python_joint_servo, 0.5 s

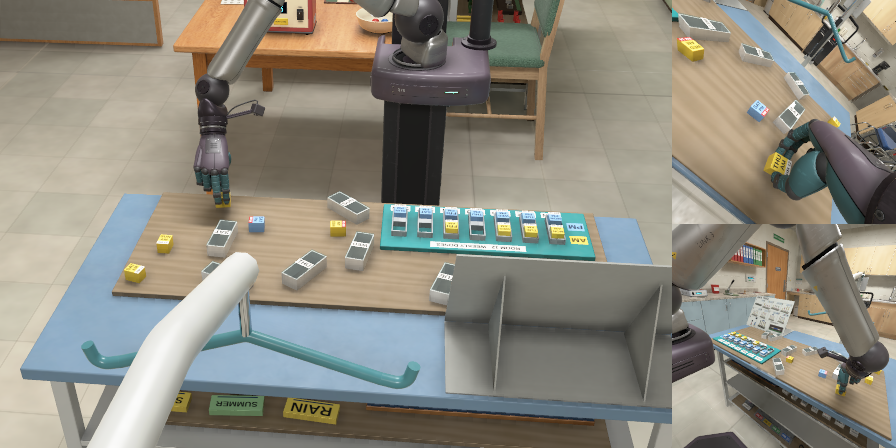R joints 63 59 3 83 57 40 -117, 421 -418 54, 0 0 -100, 99 16 0, 22, tips 15 27 124, 24 63 125, 6 65 125, -10 41 63, -21 40 57. Torso joints 721. Base. Camera 1992 24 1037, -83 -10 -55, -11 99 0
arm.servo_j([1.100, 1.027, 0.051, 1.455, 1.000, 0.692, -2.047])
arm.gripper.move(0.022)
arm.move_thumb(0.015, 0.027, 0.124)
arm.move_index(0.024, 0.063, 0.125)
arm.move_middle(0.006, 0.065, 0.125)
arm.move_ring(-0.010, 0.041, 0.063)
arm.move_little(-0.021, 0.040, 0.057)
torso.move(0.721)
base.move(0.000, 0.000, 0.000)

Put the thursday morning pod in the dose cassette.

arm.servo_j([1.078, 0.800, 0.174, 1.807, 1.279, 0.394, -2.088])
arm.gripper.move(0.007)
arm.move_thumb(0.016, 0.040, 0.121)
arm.move_index(0.023, 0.057, 0.124)
arm.move_middle(0.006, 0.059, 0.123)
arm.move_ring(-0.010, 0.041, 0.059)
arm.move_little(-0.020, 0.041, 0.054)
torso.move(0.723)
